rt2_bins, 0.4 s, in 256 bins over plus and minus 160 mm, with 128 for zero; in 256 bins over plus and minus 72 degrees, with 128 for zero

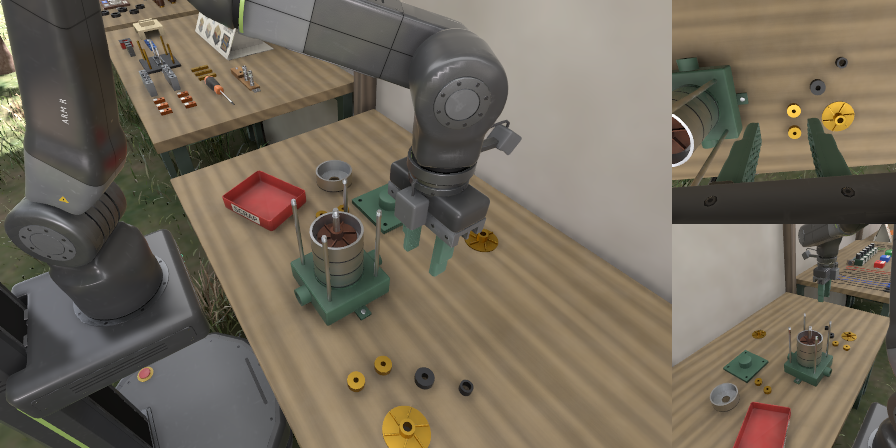R 459 -345 230, 0 0 -100, 2 -100 0, 41. Camera 206 -574 604, 34 63 -70, 86 -51 -4

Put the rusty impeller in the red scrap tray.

0 113 198 142 128 128 128 161
